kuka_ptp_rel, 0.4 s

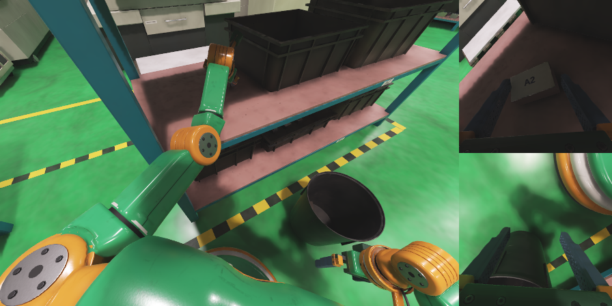R joints -14 50 5 143 56 -113 39, 218 -246 275, 0 0 -100, 0 100 0, 80. L joints 82 -14 27 42 -45 -64 165, 649 216 519, 78 28 -56, 7 -93 -37, 80. Torso joints 219. Camera 124 22 782, 59 19 -78, 30 -95 0

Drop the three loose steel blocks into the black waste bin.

R: PTP_REL {A1 0.08, A2 0.00, A3 -0.07, A4 0.00, A5 0.00, A6 -0.04, A7 0.03}
L: PTP_REL {A1 -5.89, A2 -2.16, A3 0.13, A4 15.04, A5 -1.00, A6 -5.60, A7 -3.48}
